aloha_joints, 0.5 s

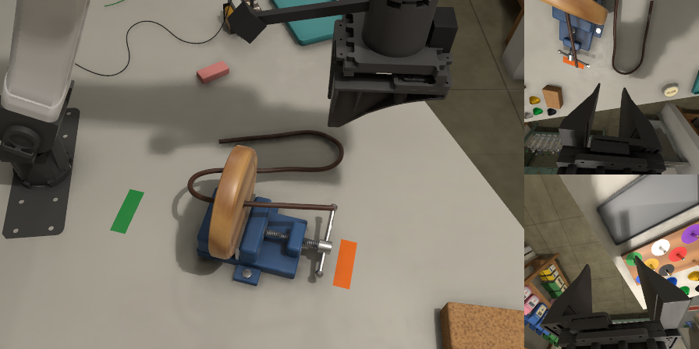R joints 1 26 72 83 90 2, 398 -295 121, -3 -1 -100, 1 100 -1, 75. L joints 8 25 69 84 89 -2, 403 250 144, 5 -2 -100, 17 98 -1, 37. Camera 279 -110 538, 8 57 -82, 99 -10 3
[0.144, 0.430, 1.200, 1.460, 1.560, -0.031, 0.50, 0.015, 0.461, 1.259, 1.450, 1.577, 0.030, 1.00]

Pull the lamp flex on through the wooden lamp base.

[0.092, 0.429, 1.183, 1.481, 1.560, -0.068, 0.50, 0.015, 0.461, 1.259, 1.450, 1.577, 0.030, 1.00]
